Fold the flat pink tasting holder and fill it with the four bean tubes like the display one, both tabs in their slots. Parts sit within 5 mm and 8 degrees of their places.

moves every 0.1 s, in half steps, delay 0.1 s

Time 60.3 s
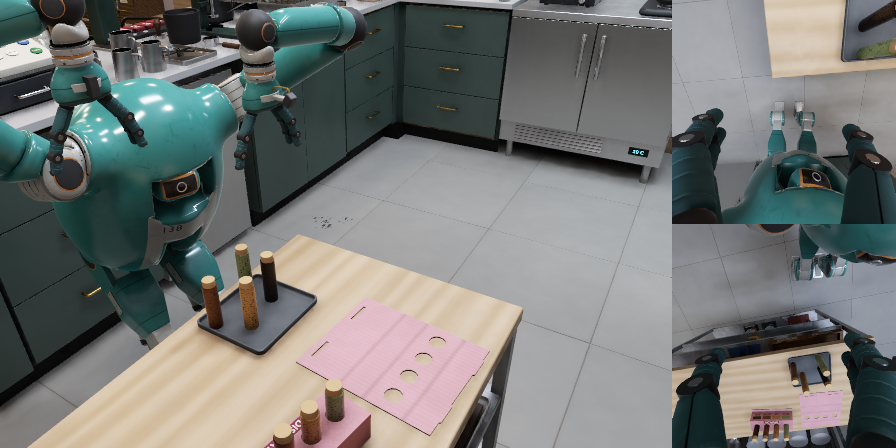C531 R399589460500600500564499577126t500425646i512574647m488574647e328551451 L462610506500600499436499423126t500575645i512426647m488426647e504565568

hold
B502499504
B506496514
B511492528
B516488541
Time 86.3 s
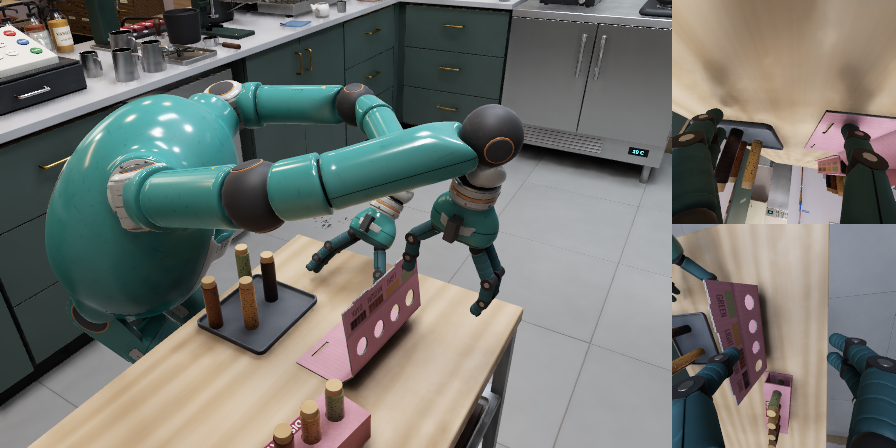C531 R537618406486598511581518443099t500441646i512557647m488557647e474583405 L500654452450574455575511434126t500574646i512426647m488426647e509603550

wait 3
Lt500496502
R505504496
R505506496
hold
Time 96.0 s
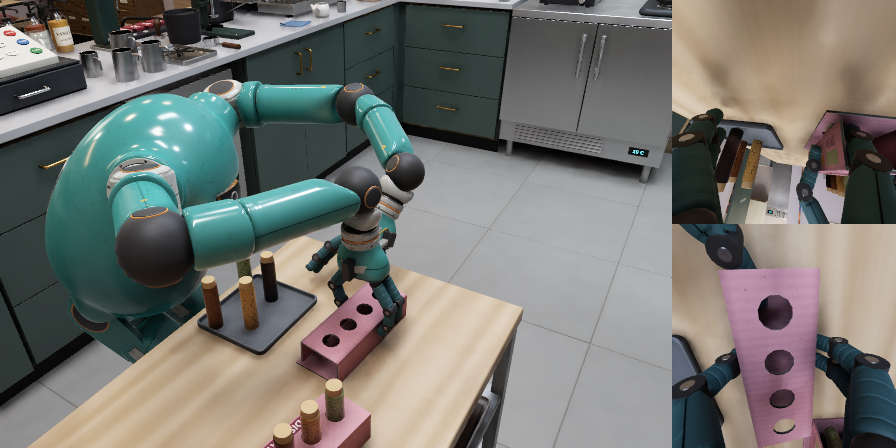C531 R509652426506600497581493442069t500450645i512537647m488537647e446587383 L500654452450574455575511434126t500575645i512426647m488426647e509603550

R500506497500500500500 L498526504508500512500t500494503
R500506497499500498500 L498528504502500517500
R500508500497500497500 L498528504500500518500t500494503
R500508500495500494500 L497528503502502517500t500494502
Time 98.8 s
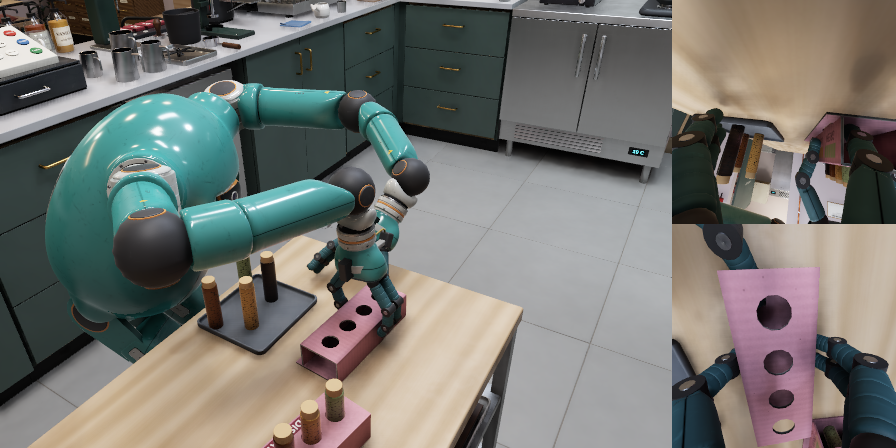C531 R509652426510599494581488442070t500449645i512537647m488537647e445588383 L500654453445567449574510434126t500575646i512426647m488426647e510608553

R502492499t500495500i500504500m500504500 L496506501
R502486499t500490500i500517500m500517500 L498498504
R502476499t500494500i500515500m500515500e497488503 L505494514
R500466500t500499500e495484504 L514488525
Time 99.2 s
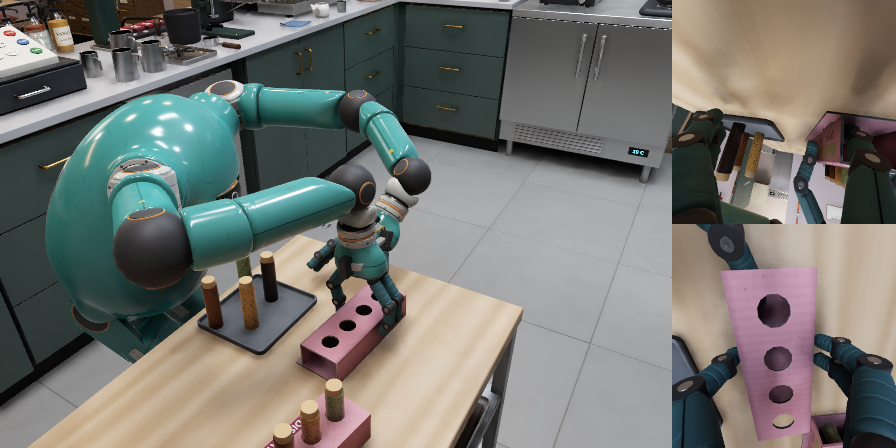C531 R509650426509599494581489442089t500442645i512547647m488547647e445586383 L500653453444567452573514434126t500573646i512426647m488426647e510607553

R498450501501500502500t500504500 L521480533
R498434501504500505500 L526470536t500503499
R496424501505500509500 L533464543t500505498
R494424502508498512500 L536460551
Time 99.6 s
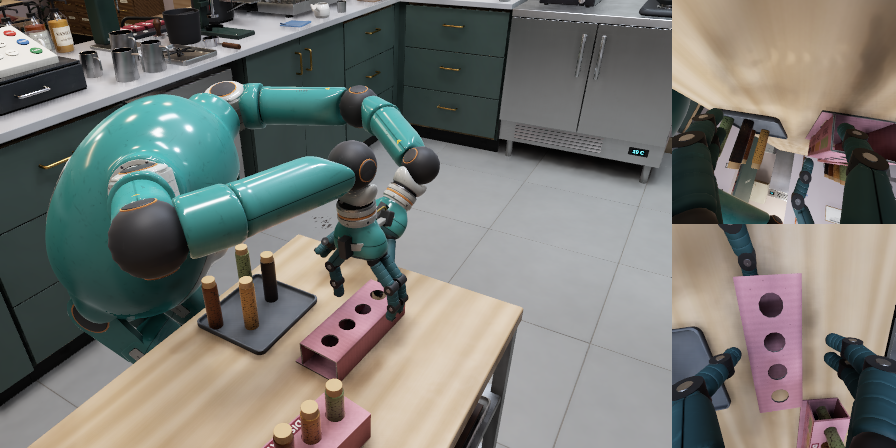C531 R509637426507600496581492442092t500444645i512554647m488554647e444583384 L505648460442567453573516434126t500572647i512426647m488426647e511604558

R494436502508498512500 L539458554
R496454501507500508500 L538458552
R498478501 L534464545
R500494500 L527472537
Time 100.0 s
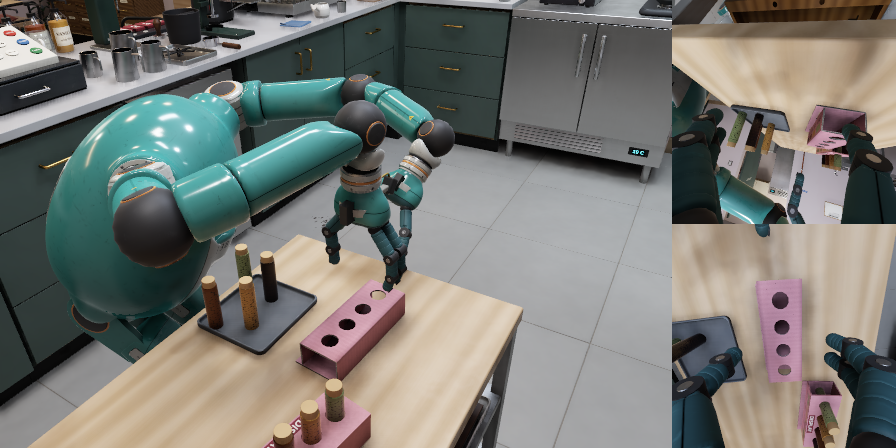C531 R508625427501600500582500442092t500444645i512554647m488554647e445581385 L513640471442567453573517434126t500575645i512426647m488426647e512601564

L517484522
hold
hold
hold
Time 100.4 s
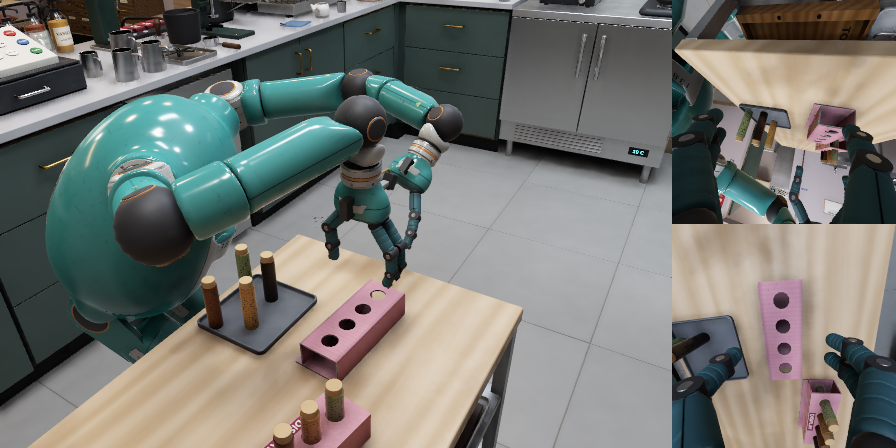C531 R508625427500600501582500442092t500444645i512554647m488554647e446581385 L517636476442567453573517434126t500575645i512426647m488426647e512599567

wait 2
R498500501
hold
R498500501
hold
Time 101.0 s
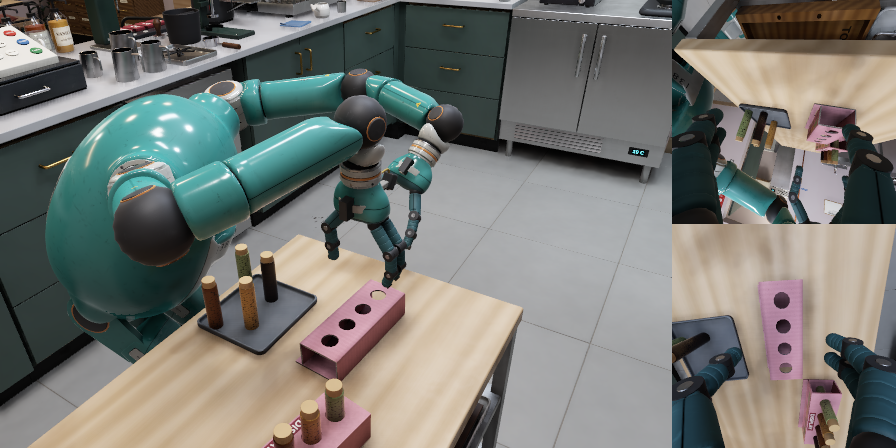C531 R507625427500600501582500442092t500444645i512554647m488554647e446581385 L517636476442567453573517434126t500575645i512426647m488426647e512599567

hold
B499501500
B492504500
B479509500
B466516500
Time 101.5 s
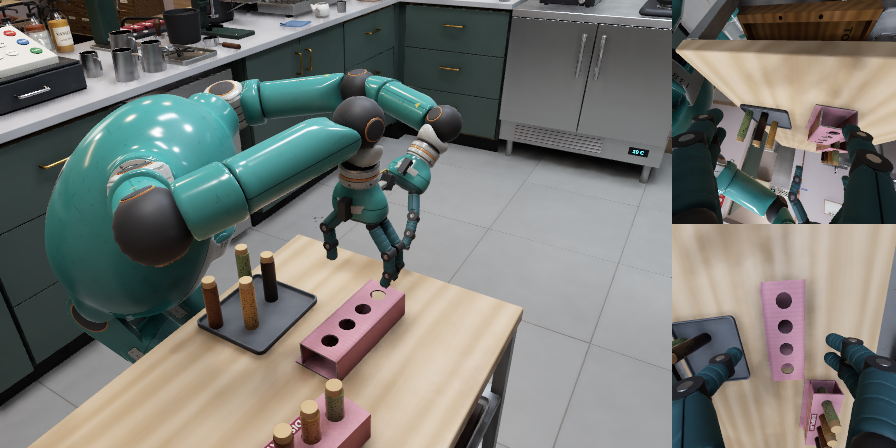C531 R506625428500600501582500442092t500444645i512554647m488554647e444581386 L515637477442567454573517434126t500575645i512426647m488426647e510599568

R491494505500500500500 L493494504499500498500 B456521500
R495496504 B451523500
L498500501 B452522500
B459519500
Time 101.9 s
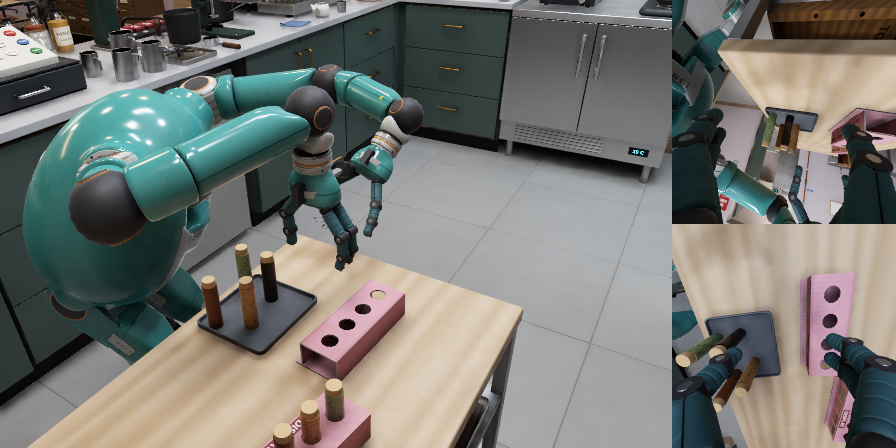C531 R485624442500600501582500442092t500444645i512554647m488554647e423581400 L494636490442567453573516434126t500575645i512426647m488426647e489599582

B470514500
B484507500
hold
hold
